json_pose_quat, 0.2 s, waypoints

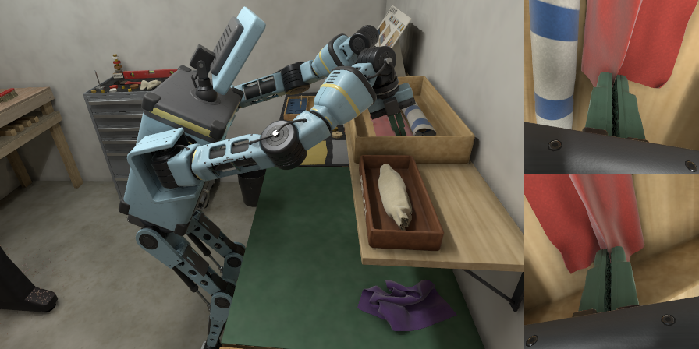R 687 -158 405, 37 -2 -93, 93 -3 37, 2. L 688 99 406, 38 -1 -93, -92 6 -38, 2. Base. Camera 461 -1073 833, -15 84 -52, 99 13 -8
{"right": {"position": [0.687, -0.158, 0.405], "rotation": [0.138, 0.707, 0.681, 0.131], "gripper": 0.002}, "left": {"position": [0.688, 0.099, 0.406], "rotation": [0.136, -0.673, 0.714, -0.137], "gripper": 0.002}, "base": [0.000, 0.000, 0.000]}

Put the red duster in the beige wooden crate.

{"right": {"position": [0.679, -0.158, 0.396], "rotation": [0.113, 0.712, 0.685, 0.108], "gripper": 0.000}, "left": {"position": [0.679, 0.100, 0.397], "rotation": [0.112, -0.677, 0.719, -0.112], "gripper": 0.001}}
